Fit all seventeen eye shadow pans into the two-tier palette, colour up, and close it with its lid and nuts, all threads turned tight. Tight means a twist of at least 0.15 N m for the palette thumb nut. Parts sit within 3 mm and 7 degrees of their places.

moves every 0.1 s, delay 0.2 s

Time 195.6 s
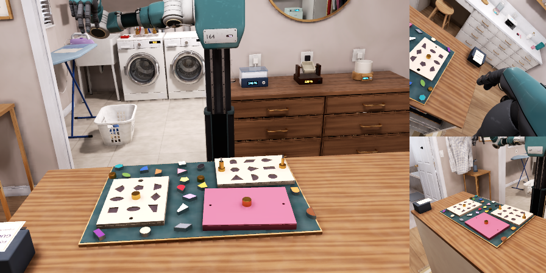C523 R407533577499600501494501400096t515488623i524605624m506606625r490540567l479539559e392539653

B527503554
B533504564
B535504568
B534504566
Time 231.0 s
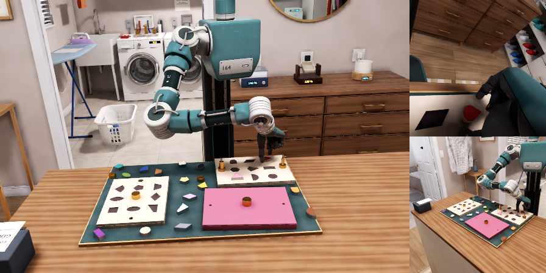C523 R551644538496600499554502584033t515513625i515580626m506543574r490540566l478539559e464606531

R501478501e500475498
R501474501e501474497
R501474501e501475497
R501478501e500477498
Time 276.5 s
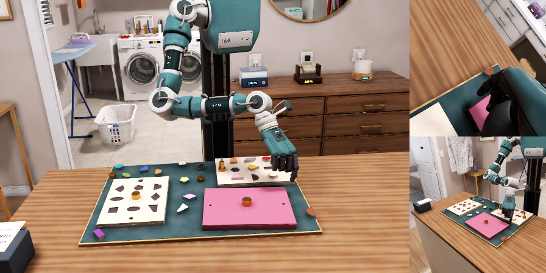C523 R558637492499600500545501411042t515508625i515586625m506544574r490540566l479540559e471597546

R517503449498527500500
R515506457498523500500e550475482
R509512473499515500500
R504516488499507500500
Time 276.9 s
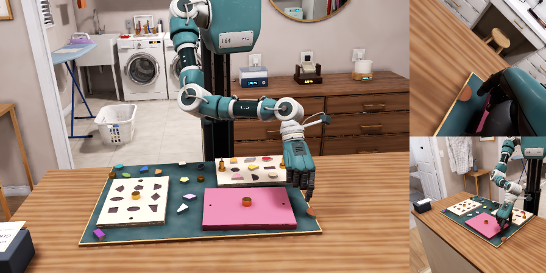C523 R567637468499600500505500400042t515508625i515586625m506544574r490540566l479539559e496592540

R500513497
hold
hold
hold
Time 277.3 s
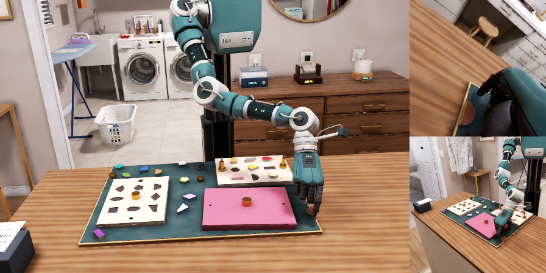C523 R570642460499600499491499400042t515508625i515586625m506544574r490540566l479539559e506587537

hold
hold
R499505501t500503500i500495500
R499510500
R499512500i500495500
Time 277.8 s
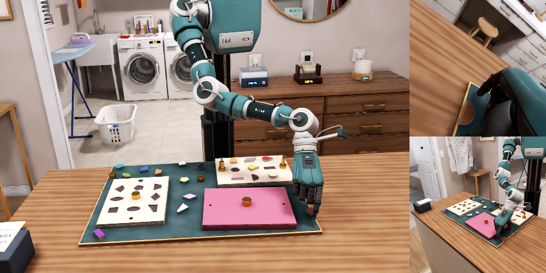C523 R569642460499600498491498400042t515508625i515586625m506544574r490540566l479539559e506587537

R500511501t500502500i500495500e501497497
R501508501t500503500i500495500e500495496
R500504500i500495500e499495495
Rt500503500i500495500
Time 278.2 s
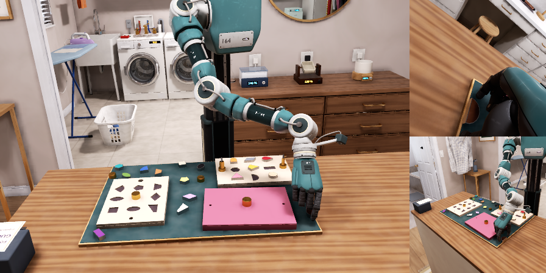C523 R569647459499600498491498400036t515511625i515579625m506544574r490540566l479539559e507587538

R499501501t500504500i500495500
Rt500504500i500495500
Rt500505500i500495500
Rt500505500i500495500
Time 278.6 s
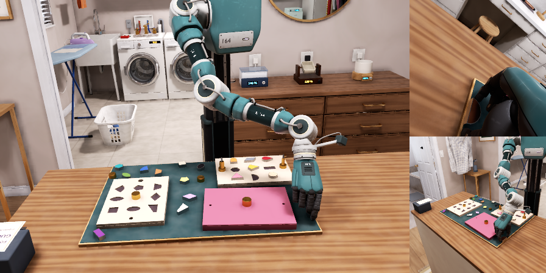C523 R569647459499600498491498400029t515515625i515573626m506544574r490540566l479539559e507586537

Rt500505500i500494500
Rt500501500i500498500
Rt500505499i501495499m500500499r500500499
Rt500508498i501492498m500500497r500500497l501500497
hold
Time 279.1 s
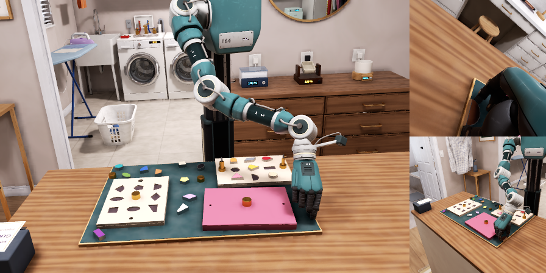C523 R569647459499600498491498400023t515518625i515569626m506544574r490540566l479539559e506586537

Rt500510499i500491498m500500497r500500497
Rm500500497r500500497l501500497
Rt501510499i501491498m500500497
Rm500500497r500500497
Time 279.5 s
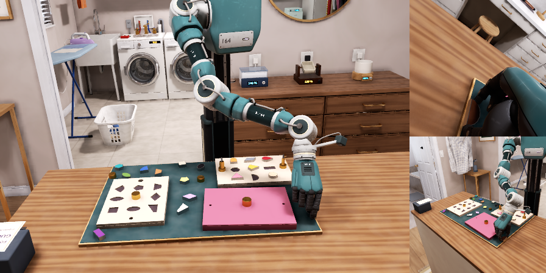C523 R569647459499600498491498400022t515519624i515568626m506544571r490540563l479539557e506586537

R500499500i502490498m500500497r500500497l500501498
R500497501500499500500i501490498m500500497
R499486502500496500500
R496477505500491500500m500501497r499501498l500501499
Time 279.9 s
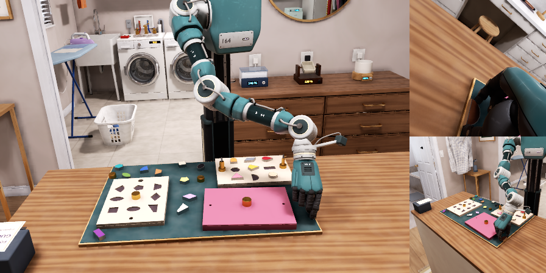C523 R569647459499600498491498400021t515520625i515568626m506544567r491540559l479539554e506586537

R491477511499479500500
R487484518499466500500
R484492522500459500500r500501499l500501499
R485496523500456500500
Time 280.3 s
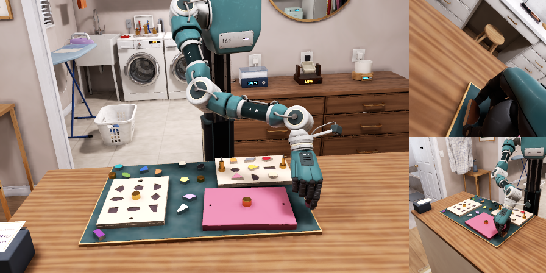C523 R568640462499600498507498400022t515520625i515568626m506545563r490541557l479541552e498588536

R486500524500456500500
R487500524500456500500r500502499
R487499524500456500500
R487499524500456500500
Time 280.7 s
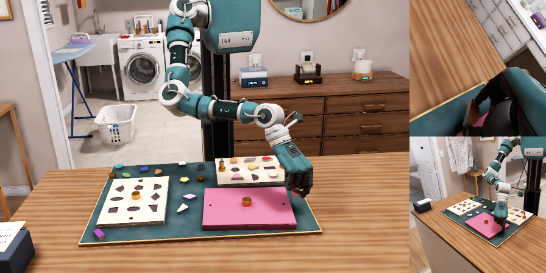C523 R561638471498600498562499422022t515520625i515568626m506545563r490541556l478542551e476588535

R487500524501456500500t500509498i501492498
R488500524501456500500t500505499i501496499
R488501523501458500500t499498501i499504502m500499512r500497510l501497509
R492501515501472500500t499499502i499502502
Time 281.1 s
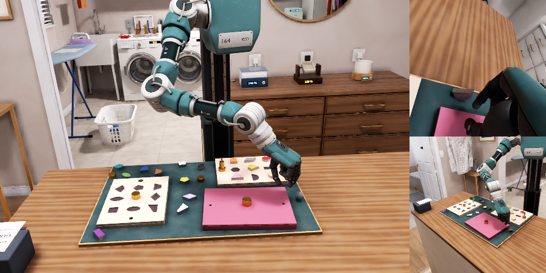C523 R554638481498600498596501473008t516529623i516559624m506545563r490543556l478542551e465582532

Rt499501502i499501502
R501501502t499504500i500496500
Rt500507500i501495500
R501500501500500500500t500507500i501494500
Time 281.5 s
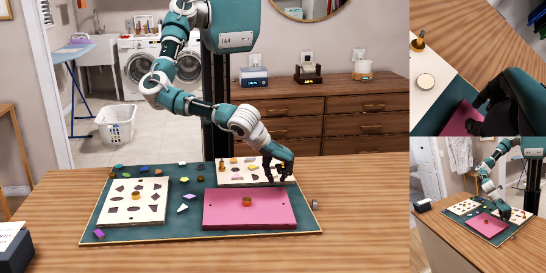C523 R551638487498600498599502513008t515529625i515561626m506543574r490540565l479538560e464580531

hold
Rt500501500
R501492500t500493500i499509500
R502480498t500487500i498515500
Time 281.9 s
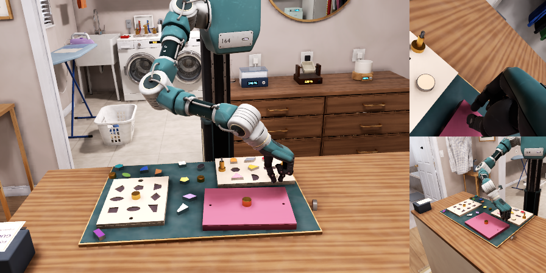C523 R551638487498600498599502513000t515537625i516555626m506544575r490540566l479539560e464580531

R506472487t500483500i499520500
R513472473t500482500i499520500
R518481464t500486500i500514500
R520492463501500500500
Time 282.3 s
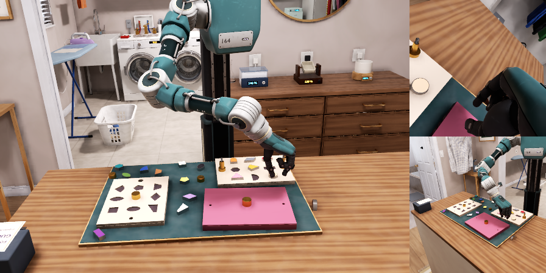C523 R551631485498600498599502513015t515526625i515567626m506544575r490540566l479539560e465577529

R515503472
R509508483
R504508493
hold
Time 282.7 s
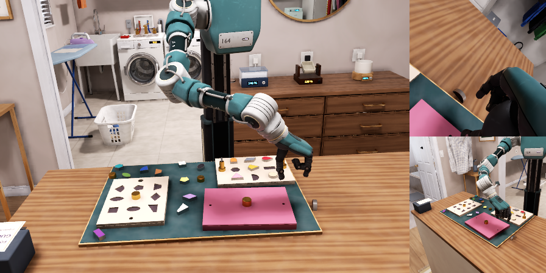C523 R559626470498600499599502513035t515512625i515581626m506544575r490540566l479539560e480572523

R500501500
hold
R501501501500501500500t500504500i500499500
R509503503500505500500
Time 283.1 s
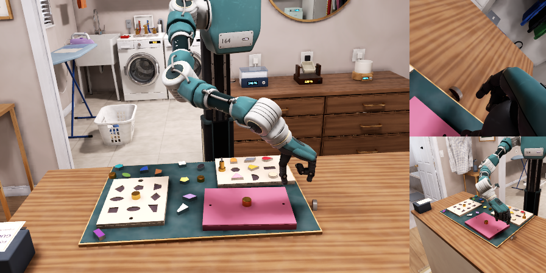C523 R560628468498600499599502513036t515512625i515581626m506544575r490540566l479539560e484572523

R519508506500510500500t500508499i500494499m500500498r500500499l500501499
R531513509500516500500t500502500i500497500m500500499r500500501l500501500
R540518510500522500500t500503499i500497499r500500501
R537524510500521500500t500499500m500500501r500500501
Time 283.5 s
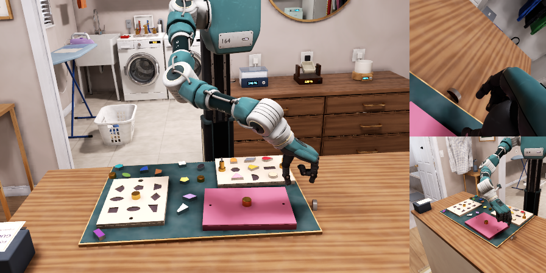C523 R563629468498600499600502506030t515516625i515579626m506544574r490540566l479539560e485573523

R528529508499515500500t500499500e518507506
R515529505499509500500
R507524502i500501501
R501515501
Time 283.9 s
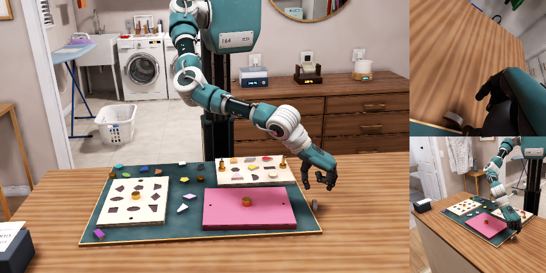C523 R577638472498600499598502479027t515518624i515576625m506544574r490540566l479539560e492577526

hold
hold
hold
R499505502
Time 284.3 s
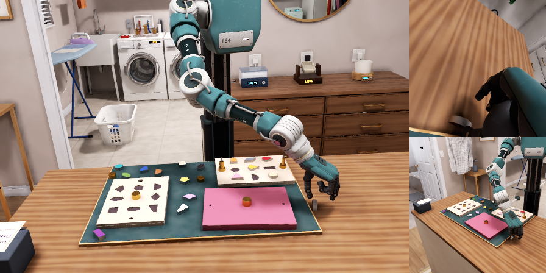C523 R579645472499600499597501476029t515517624i515577626m506544574r490540566l479539560e495579528

R499509502500501500500
R500510502
R501508500
R503506500
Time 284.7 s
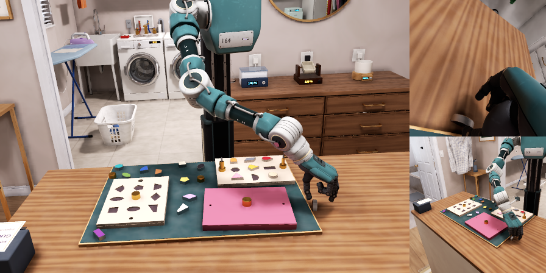C523 R579646473499600499597501476029t515517624i515577626m506544574r490540566l479539560e495580529

R505503500
R505501500
R505499499
R506499499
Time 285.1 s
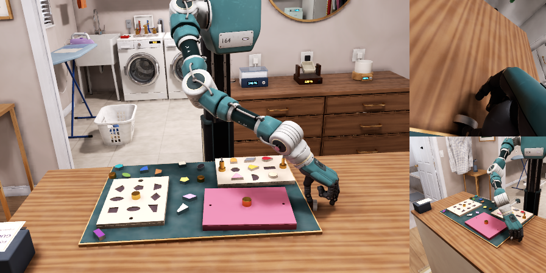C523 R579649473499600499597501475029t515517624i515577626m506544574r490540566l479539560e498580529

R507499500
R506500500
R505499500
R502496500
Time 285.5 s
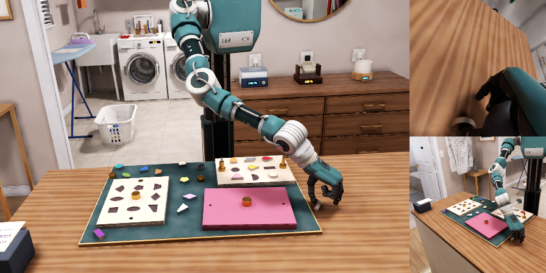C523 R582648472499600499597501475029t515517624i515577626m506544574r490540566l479539560e501579529

R499494501
R493495501
R490496502
R491499502
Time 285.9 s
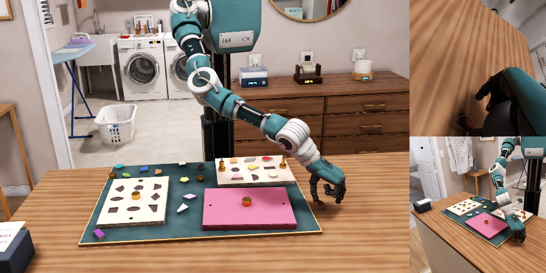C523 R583647472499600499597501475029t515517624i515577626m506544574r490540566l479539560e501578529

R497500502
hold
hold
R501505501500498501500t500505500i500494500
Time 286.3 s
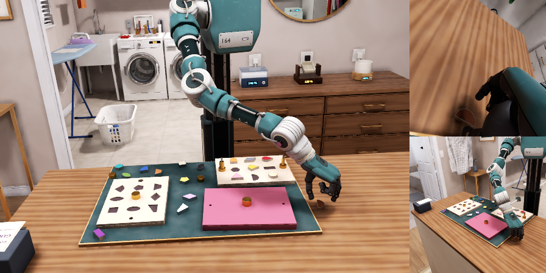C523 R580646472499600499597501475029t515517624i515577626m506544574r490540566l479539560e497579529

R500510501
R500512501500498500500t500505500i500494500
R499512501t500504500i500494500
R499509502t500504500i500494500
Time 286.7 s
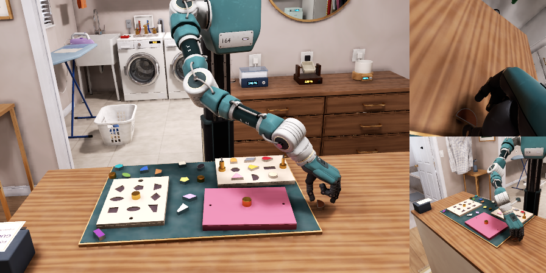C523 R580647472498600499597502477025t515519624i515575626m506544574r490540566l479539560e499579529

R498505501t500504500i500494500
R499502500t500504500i500494500
Rt500505500i500494500
Rt500505500i500493500
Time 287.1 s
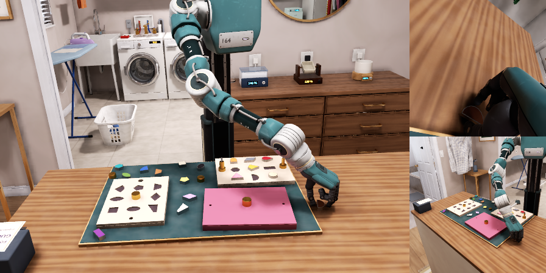C523 R580651473498600499598502478015t515525625i515567626m506544574r490540566l479539560e500580530

Rt500505500i501493500
Rt500502499i501496499
Rt500507498i501493497m500500498r500500498l500500498
R500501501t501510497i501491496m500500497r500500497
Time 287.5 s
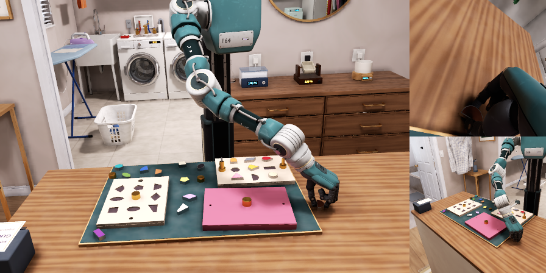C523 R580651472498600499597501478009t515528625i515561627m506544574r490540566l479539560e500580530

Rl501500497
Rt501510497i501491497m500500497r500500497
Rt501510498m500500497r500500497l501501497
R500499501m500500497r500500497
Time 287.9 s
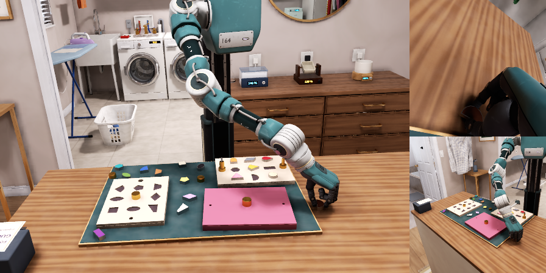C523 R580651472498600499597502478008t515529624i516560625m506544572r490540564l479540557e500580530

R500497501
R499487501m500500497r500500497l500500498
R496476503
R484470512500497500500e460495492
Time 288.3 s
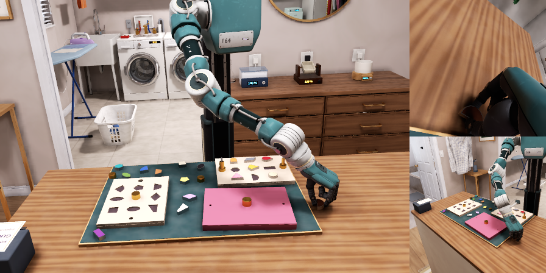C523 R580650473498600499597502478008t515529625i516560625m507544569r490540561l479540555e500580530

R471473525500495500500m500500497r500501498l500501498e445498495
R461483534500494500500
R458493538500493500500
R457499539501492500500m500501498r499501499l500501499
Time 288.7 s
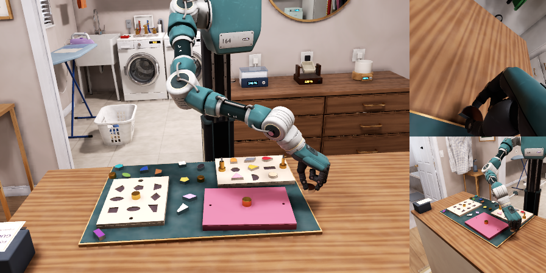C523 R572639479498600498598501482008t515529625i516560625m507544565r490540558l479541552e485579527

R457500540501492500500
R457501540501493500500
R458502539501493500500r500502499
R463504535501493500500
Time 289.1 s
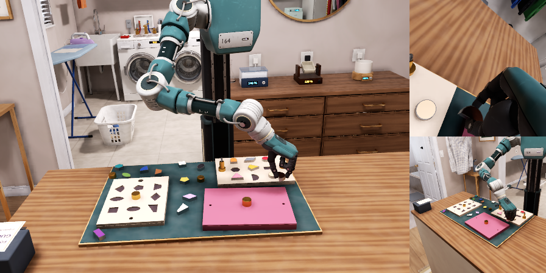C523 R553638495498600499600502493009t515529625i516560625m507545563r490541557l478542551e462581533

R470506529501494500500
R482512518
R493516508e494498503
R500512503
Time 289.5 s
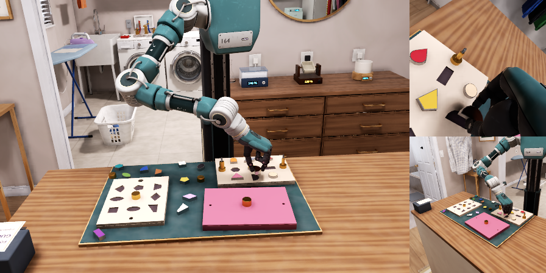C523 R538639508499600499600501501009t515529625i516560625m507545563r490543556l478542551e444579540

R501505500
R501501501500499501500
R500501501
hold
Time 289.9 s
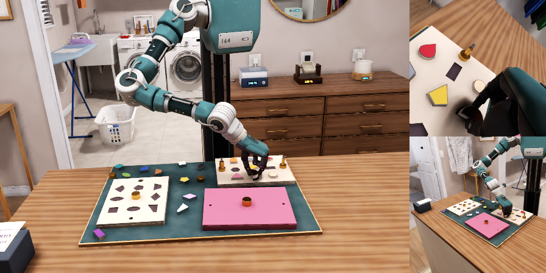C523 R537643509499600500600501501009t515529625i516560625m507545563r490543556l478542551e443579541

hold
R502503501500501500500
R503505502500502500500
R503505502
R502503502
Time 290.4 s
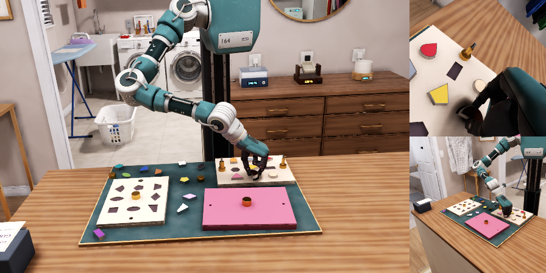C523 R537643509498600500600502502009t515529625i516560625m507545563r490543556l478542551e443580541

R500502502
R499502502
R499502500
R500501499
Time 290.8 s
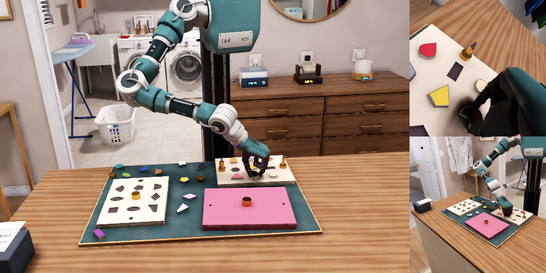C523 R538645509498600500600502501009t515529625i516560625m507545563r490543556l478542551e444580541

R501501499
R502501500
R502501501
R501501502
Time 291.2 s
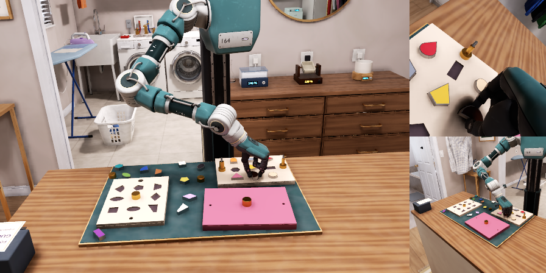C523 R538645509498600500600502501009t515529625i516560625m507545563r490543556l478542551e444580541

hold
hold
hold
Rt501505499i501496499
